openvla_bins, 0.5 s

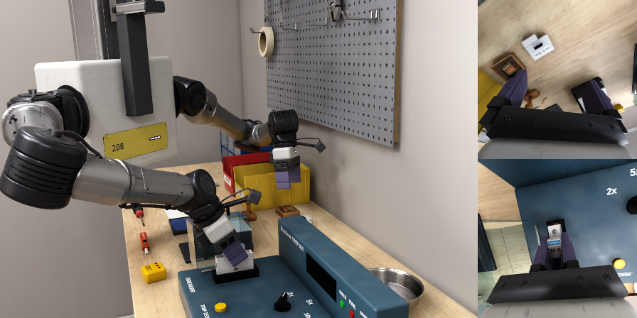R -6 203 1000, 50 80 32, 27 20 -94, 18. L 147 66 1381, 11 99 9, -39 12 -91, 94. Base. Camera 537, -5 -97 -23

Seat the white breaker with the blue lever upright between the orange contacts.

128 135 130 128 128 128 0 128 128 128 128 128 128 255 128 128 128
